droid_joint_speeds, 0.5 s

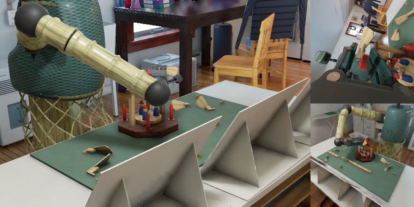R joints 114 36 39 82 24 -97 -28, 723 -147 243, -61 79 0, -3 -3 -100, 37. Torso joints 571. Base. Camera 1743 -1377 702, -61 72 -34, 77 64 -2

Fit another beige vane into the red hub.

[0.27, -0.06, -0.49, -0.09, -0.30, 0.07, 0.69, 0.67, 0.000, 0.000, 0.000, 0.000]
